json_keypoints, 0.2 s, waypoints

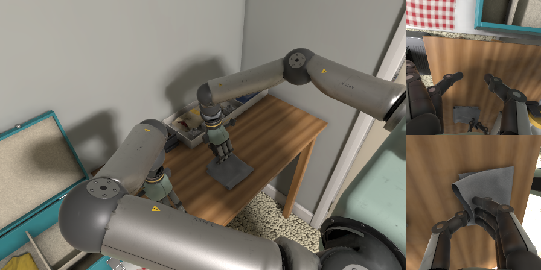R 600 -104 46, -24 -1 -97, -97 4 24, 0, tips 0 -9 143, 23 7 146, 0 8 147, -23 8 146. L 560 218 120, 6 -1 -100, 100 1 6, 39, tips 0 30 145, 23 -102 130, 0 -27 146, -23 -103 129. Base. Camera 96 459 886, 53 -49 -69, -70 -71 -3
{"right": {"points": [628.7, -102.9, 162.6, 610.0, -103.9, 43.6, 590.5, -103.1, 48.4], "thumb": [0.0, -9.1, 143.5], "index": [23.0, 6.7, 145.7], "middle": [0.0, 8.4, 146.6], "ring": [-23.0, 8.1, 145.6]}, "left": {"points": [552.6, 219.0, 239.4, 589.4, 218.6, 121.4, 530.3, 217.9, 117.8], "thumb": [0.0, 29.5, 144.8], "index": [23.0, -102.3, 129.5], "middle": [0.0, -27.4, 146.4], "ring": [-23.0, -102.7, 128.9]}, "base": [0.0, 0.0, 0.000]}

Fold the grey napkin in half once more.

{"right": {"points": [628.4, -103.1, 160.8, 609.7, -104.2, 41.8, 590.3, -103.3, 46.5], "thumb": [0.0, -8.6, 143.7], "index": [23.0, 6.5, 145.7], "middle": [0.0, 6.6, 145.9], "ring": [-23.0, 8.9, 145.7]}, "left": {"points": [552.6, 218.9, 239.4, 589.5, 218.6, 121.4, 530.2, 217.8, 117.8], "thumb": [0.0, 29.7, 144.8], "index": [23.0, -102.1, 129.2], "middle": [0.0, -26.8, 146.3], "ring": [-23.0, -102.9, 128.6]}, "base": [0.0, -0.2, 0.000]}
